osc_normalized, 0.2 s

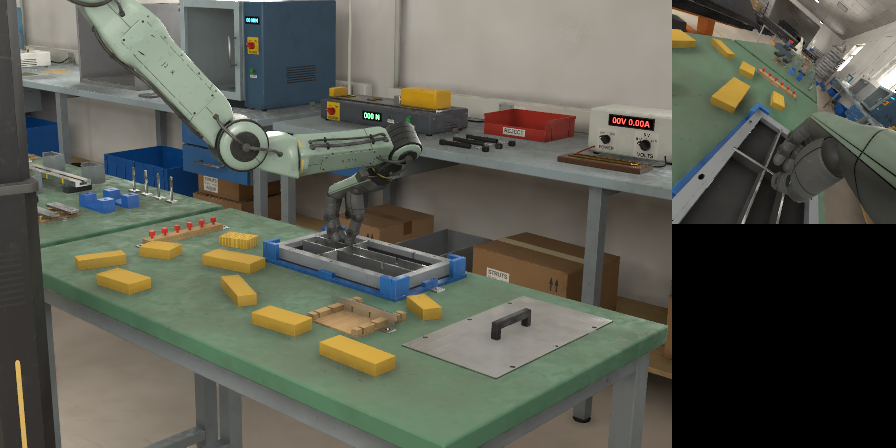R 621 16 61, -3 7 -100, -20 98 7, 11, tips 20 41 149, 31 71 150, 9 71 150, -13 51 69. Base. Camera -472 -1691 624, 51 82 -26, 85 -53 0

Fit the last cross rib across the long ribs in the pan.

[-0.062, -0.127, 0.153, -0.003, -0.004, -0.177, 0.54, 0.002, -0.018, 0.001, -0.001, 0.013, 0.000, 0.000, 0.026, 0.000, 0.000, -0.011, 0.024, 0.000, 0.000, 0.000]
